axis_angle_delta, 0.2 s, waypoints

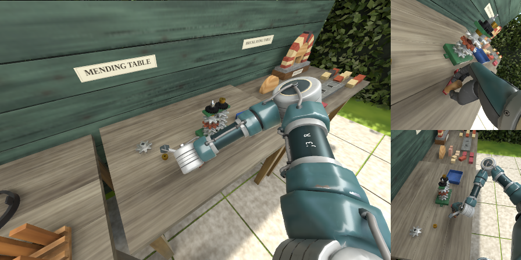R 467 -197 52, 7 -12 -99, 71 -69 13, 19, tips 15 30 124, 23 64 126, 5 64 126, -10 43 56, -22 42 51. Base. Head -23 42. Camera 130 -36 574, 68 -28 -68, -39 -92 0

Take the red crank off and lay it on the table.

position: 0.1 -0.1 2.7; rotation: 0.08 0.05 1.00 0.8; gripper: 4.0; thumb: 0.0 -1.1 0.1; index: 0.0 1.1 0.0; middle: 0.0 1.1 0.0; ring: 0.0 -0.2 0.4; little: 0.0 -0.1 0.4
base: 0.0 0.0 0.0
